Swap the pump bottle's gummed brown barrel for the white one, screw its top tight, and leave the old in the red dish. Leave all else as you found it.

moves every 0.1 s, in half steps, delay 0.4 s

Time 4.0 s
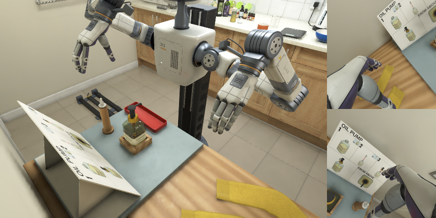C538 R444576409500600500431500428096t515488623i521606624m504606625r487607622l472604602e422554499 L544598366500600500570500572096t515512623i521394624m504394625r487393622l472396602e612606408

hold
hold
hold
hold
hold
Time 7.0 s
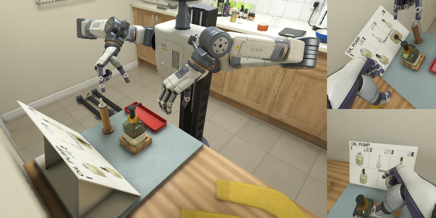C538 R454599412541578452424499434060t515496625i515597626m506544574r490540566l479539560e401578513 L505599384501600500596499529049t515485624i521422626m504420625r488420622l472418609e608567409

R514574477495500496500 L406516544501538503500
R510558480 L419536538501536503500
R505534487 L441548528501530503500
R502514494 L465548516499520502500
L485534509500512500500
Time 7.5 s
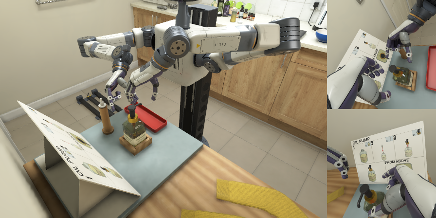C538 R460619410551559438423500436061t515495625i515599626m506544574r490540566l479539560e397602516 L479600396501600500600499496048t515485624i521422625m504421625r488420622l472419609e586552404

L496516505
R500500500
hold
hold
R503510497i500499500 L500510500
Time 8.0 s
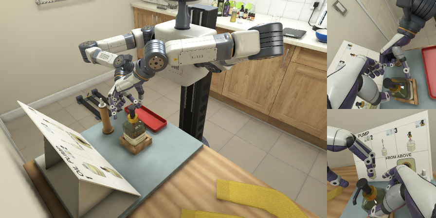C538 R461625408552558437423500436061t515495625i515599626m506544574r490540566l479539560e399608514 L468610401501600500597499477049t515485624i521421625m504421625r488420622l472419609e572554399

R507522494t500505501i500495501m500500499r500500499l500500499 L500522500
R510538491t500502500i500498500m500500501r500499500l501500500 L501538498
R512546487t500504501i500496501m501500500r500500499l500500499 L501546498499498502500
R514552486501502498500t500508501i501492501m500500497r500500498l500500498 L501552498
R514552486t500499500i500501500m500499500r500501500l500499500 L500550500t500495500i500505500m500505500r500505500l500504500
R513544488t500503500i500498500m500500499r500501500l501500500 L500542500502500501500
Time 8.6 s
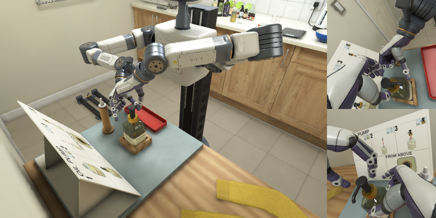C538 R462628407552558437423500436058t515497625i515596626m506544574r490540566l479539559e399609513 L468613401500600500597500477049t515485624i521421625m504421625r488420622l472419609e572555398

R507532492t500498498i500502498m500500502r500500502l500500501 L500532500t500495500i500505500m500505500r500505500l500504500
R504516495i500500499 L500518500t500496500i500505500m500505500r500505500l500504500
Rt500500499i500500499l500500501 Lt500496500i500505500m500505500r500505500l500504500
Rt500504500i500496500 Lt500501500i500505500m500505500r500505500l500504500
Rt500506500 Li500501500m500505500r500505500l500504500
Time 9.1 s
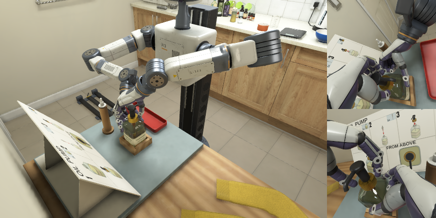C538 R465640404552558437423501437052t515501626i515592627m506543573r490541565l479539559e402618510 L468625401500600500597500477041t515481624i521426625m504425625r488425622l472422609e571558396

Ri500495500 Lt500498500i500502500m500500499r500506500l500507500
Rt499500500i500496500 L502500501t501491499i500504499m500500499
Rt500502500i500499500 Lt501486497i500507498m500501499
Rt500509500i500494500m500500499r500500499l500500499 L500500500500496500500t501482496i500510497m500504499
Rt501515500i501489500m500500497r500500497l501500497 L500500500500488500500t502476493i499514496m500507498
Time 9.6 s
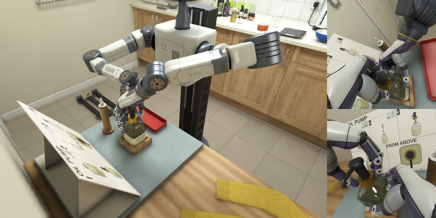C538 R465641403552558437423501437048t515503624i515589626m506544574r490540566l479539560e403619509 L468626401499600500597501477036t515481624i521429626m504431626r488432622l472428609e571559395

Rt501517500i501486500 L500498500500470500500t502476493i499515496
Rm500500497r500500497 L498498499498450499500t503475493i499516496m500508498l500501500e492442536
Rt501517500i500484500m500500497r500500497l501500497 L498498499498438499500t505471491i499519495m501510497
Ri501484499m500500497r500500497 L498500499500438500500t509468489i498520494m501512496
Rm500500497r500500497 L501498498500440500500t512468489i498519495m500512496e457418567
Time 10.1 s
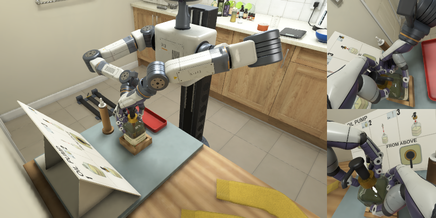C538 R465641403552558437423501437046t515505624i515587625m506544572r490540565l479539558e403619509 L468626401499600501599501483032t514477624i521429625m504430625r488436622l472433609e571558396

Rt502516499i501484499m500500497r500500497l500500498 L501498498500438500500t516468489i498518495e470458537
L500500496500434500500t517468489e480492507
Rm500500497r500501497l500501498 L500498496500448500500e484504496
L499498497500472500500t515468489i497519494
hold
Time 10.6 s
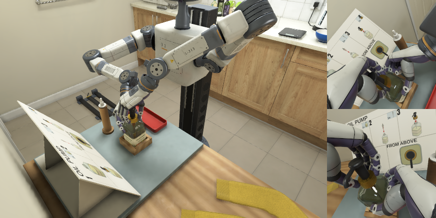C538 R465641403552558437423501436045t515505624i516587626m506544568r490540560l479539555e403619509 L468626401500600500595500532031t506476623i523431625m504430625r488436622l472434609e564539409

Rm500501498r499501499l500501499 Lt504468488i498521493m501508497
hold
L497500501500500500500t500477493i499516496m501505498
Rr500501499l500501499 Lt500493499i500505500m500502500e502506494
L497498501t500501500i500499500m500499500r500499500l500499500e505512489
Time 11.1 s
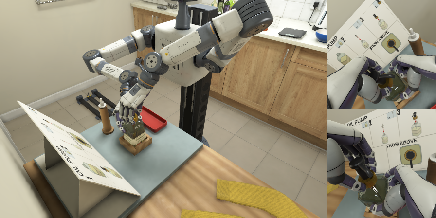C538 R465641403552558437423501437045t515505624i515587625m506544564r491541557l479540552e403619510 L468626401499600500581501558031t521477624i521429626m503433625r488436622l472434609e562538410

Lt501503500i500497500m500497500r500496500l500496500e504510491
L499498502t500505500i500495500m500495500r500493500l500493500
Lt498508500i500491500m501489500r500488500l500487500
L499496502501502498500t496507500i500495499m501491500r500489500l500488500
L497486501504510491500t496503500m501495500r500492500e505514487
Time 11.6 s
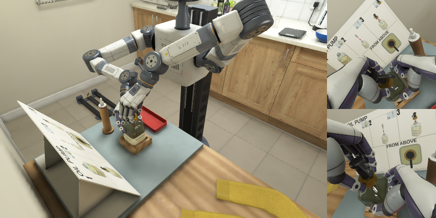C538 R465641403552558437423501437046t515505624i515587625m506545563r490542556l478542551e403619510 L468626401499600500581501558034t520479624i521428626m503432625r488435622l472434609e562539409

L497472503508516486500t497500500e510528476
L496466505511522483500e510536470
L492468510511520483500t499499500e497534471
L471478523506514490500e472530473
L449492529e449526477
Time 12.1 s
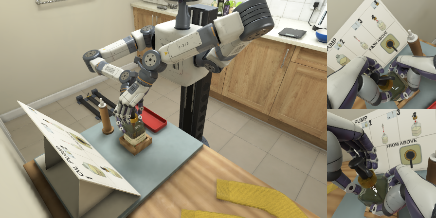C538 R465641403552558437423501437046t515505624i515587625m506545563r490542556l478542551e403619509 L468623401503600501584497555050t517486624i521421625m504421625r488421622l472419610e563541408

L435498510e438532477
L434500482e440530482
L448500453e458526487
L472500437
L504498432500500500500t500497500
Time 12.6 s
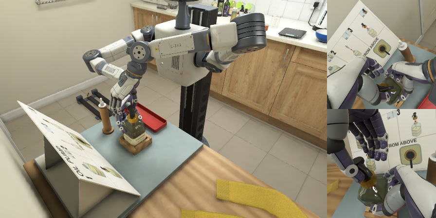C538 R465641403552558437423500437046t515505624i515587625m506545563r490542556l478542551e403619509 L461618406513599506589486544049t515486624i521421625m504422625r488421622l472419609e559549401

L532498438
L556500458t498496499
L570500483
L567498517t497500500
L553498544
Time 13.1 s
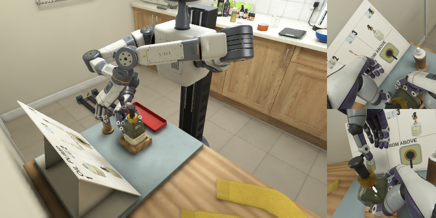C538 R465641403552558437423501437046t515505624i515587625m506545563r490542556l478542551e403619509 L454618393513599506589486544050t517486625i521421625m504422625r488421622l472419609e551555397

L530500564t499504501
L502498570e494484508
L470498563t501504500e462480508
L447500545t501504500e439480507
L432500518t502503500
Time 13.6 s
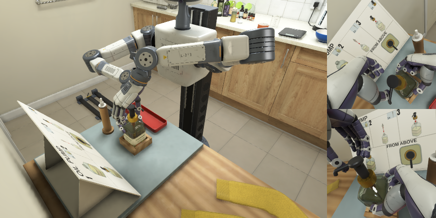C538 R465641403552558437423501437046t515505624i515587625m506545563r490542556l478542551e403619509 L469617394513599506589486544046t514482624i521421625m504422625r488421622l472419609e566556396

L429498488t503501500
L443498459
L467498439t503497500
L498498430
L527498433t500495500
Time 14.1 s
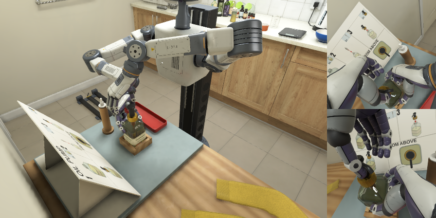C538 R465641403552558437423501437046t515505624i515587625m506545563r490542556l478542551e403619509 L458617405513599506589486544052t513488624i521421625m504422625r488421622l472419609e557552398

L552500452t499495500
L567500478t497497500
L569500511t497499500e571512497
L558498539t497501500
Rt503516500r500501500 L534498559t498502500
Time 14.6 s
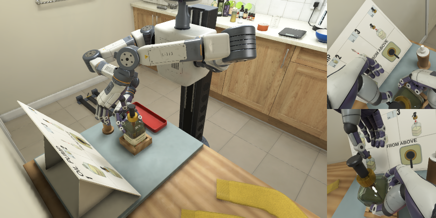C538 R465641403552558437423501437046t515505624i515587625m506545563r490542556l478542551e403619509 L456617390513599506589486544049t518486624i521421625m504422625r488421622l472419609e553555396

L508498570t499503500
L475500566
L451500551t501504500
L434500523
L431498495t503502500
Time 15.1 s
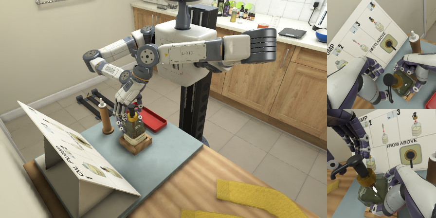C538 R465641403552558437423501437046t515505624i515587625m506545563r490542556l478542551e403619509 L469616397513599506589486544046t514482624i521421625m504422625r488421622l472419609e567556396

L439498464
L461498443e470520488
L492498430t502497500
L522498431t501496500
L547500448t499495500
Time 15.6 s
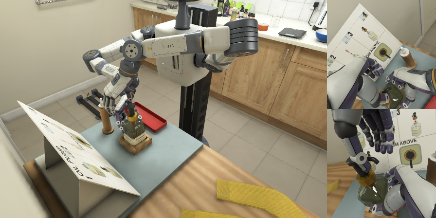C538 R465641403552558437423500437046t516505624i515587625m506545563r490543556l478542551e403619509 L456616404513599506589485544052t514488624i521421625m504422625r488421622l472419609e554551399

L565500473
L569500505t497498500
L562498532t497500500
L539498557t497502500
L514498566e510490508
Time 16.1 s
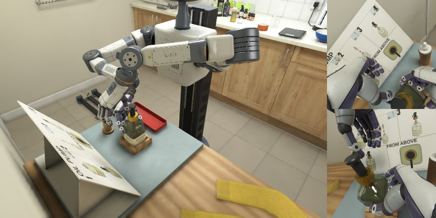C538 R465641403552558437423500437046t516505624i515587625m506545563r490543556l478542551e403619509 L458616389513599506589486544048t518484624i521421625m504422625r488421622l472419609e555556396

L490500561t499504500
L475500546t501504501
L468498530t502504501
Rt500517499 L477502514t502501500
L502514496498498504500
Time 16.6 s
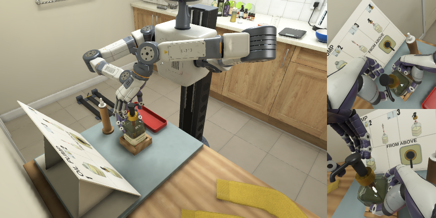C538 R465641403552558437423500437046t516505624i515587625m506545563r490543556l478542551e403619509 L469616400513599506589486544046t513482624i521421625m504422625r488421622l472419609e567555397

L523528481496498509500t501494499i500505500m500505500r500505500l501504500
L529538477492496519500t500495500
L521538481488496523500t500495500m500505500r500505500l500504500
L510524491491496516500t500496500i500504500m500505500r500505500l500504500
Lt500496500i500504500m500505500r500505500
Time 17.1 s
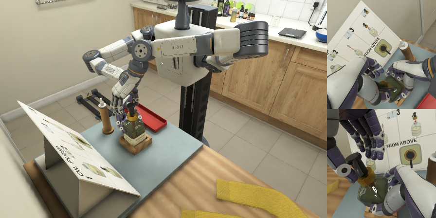C538 R465641403552558437423501437046t515505624i515587625m506545563r490543556l478542551e403619509 L465617404512599505588487545049t515485624i521421625m504422625r488421622l472419609e561553398

Li500504500m500505500r500505500l500504500
Lt500501500i500499500m500502500r500505500l500504500
Lt501494499i500502500l500506500
Lt501487497i499505499m500502499
Lt501486497i499507499m500503499
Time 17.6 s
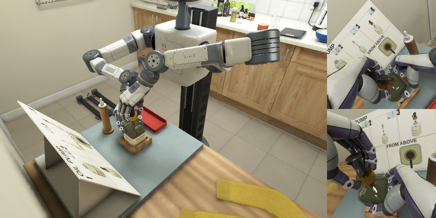C538 R465641403552558437423501437046t515505624i515587625m506545563r490543556l478542551e403619509 L468623401500600500588501547036t515479624i521428625m504430625r488429622l473425609e570557396

Rt501519499i501482499 L500494500t500491499i500504499m500503499
Rt501520499 L500482500t500491499i500506499
R499500502t501517500i501485500m500500501l500500501 L498458499
Rt501506501i501495501m500499505r500498503 L500432500t501488498i500508499m500506499r500502500l500502500e511486509
R497500501t500495500i500506500m500500506r500498505l501498505 L509420493500504500500t501487497
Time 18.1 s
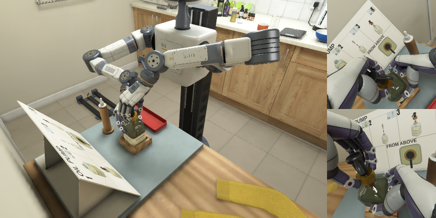C538 R465641403552558437423501437046t515505624i515587625m506545563r490543556l478542551e403619509 L468623401500600500588500547033t515477624i521428625m504430625r488433622l472431610e570557396

R497500501t500492500i500509500m500498508r500498509l501498508 L525424482500506500500
Rt500492499i500509499m500500507 L549448466500510500500t501486497i499508498m501506498
Rt500495500l500499504 L570472451500514500500i499509498
R499494502i500501500 L584490442500516500500
R496484505t500502500i500498500m500500501 L588496439500516500500t501485497
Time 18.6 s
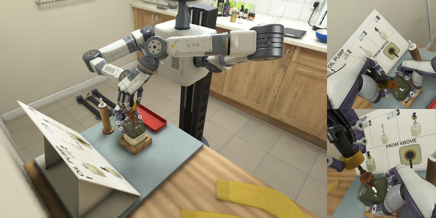C538 R465641404552558437423501437049t515503625i515590626m506544568r490541560l479540554e403619510 L469609400500600500589500546033t515477624i522428625m503430626r488435622l472433610e572555398

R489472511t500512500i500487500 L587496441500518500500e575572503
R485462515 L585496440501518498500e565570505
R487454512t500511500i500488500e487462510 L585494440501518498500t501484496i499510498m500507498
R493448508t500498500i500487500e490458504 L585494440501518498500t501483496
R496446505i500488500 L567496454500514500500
